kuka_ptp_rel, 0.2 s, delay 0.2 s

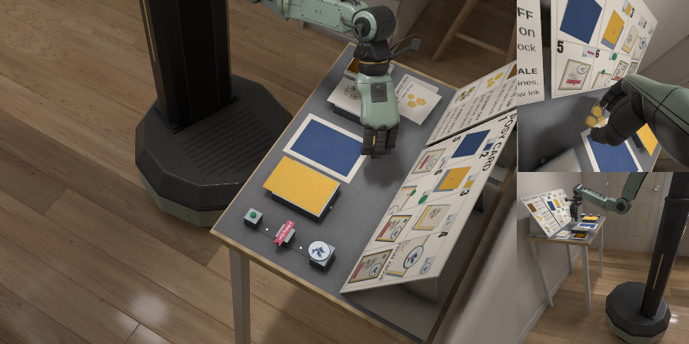R joints -11 14 95 -23 -80 38, 657 44 892, -1 1 -100, 87 -49 -1, 51, tips 19 21 149, 27 91 150, 5 91 150, -16 84 145. Torso joints 718. Base. Camera 1211 -683 2079, -44 32 -84, 58 82 1

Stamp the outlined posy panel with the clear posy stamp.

PTP_REL {A1 -0.06, A2 3.93, A3 -6.28, A4 -3.16, A5 -1.76, A6 8.09}
GRIP(35.9)
